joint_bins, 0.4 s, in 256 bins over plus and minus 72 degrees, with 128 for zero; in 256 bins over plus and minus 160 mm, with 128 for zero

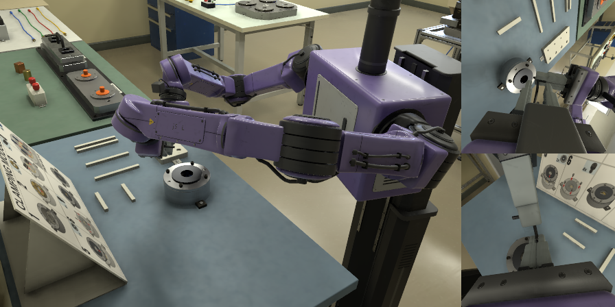R joints 45 45 147 113 -69 -93 -172, 516 -104 136, 24 66 -71, 94 -35 -1, 5. L joints 111 17 66 71 0 -76 36, 530 -65 172, -25 -66 -71, -24 -67 70, 26. Torso joints 705. Base. Camera 592 786 680, -22 -82 -53, -97 25 2

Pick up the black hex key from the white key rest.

128 128 128 128 128 128 128 0 128 127 128 128 128 128 128 71 128 128 128 128
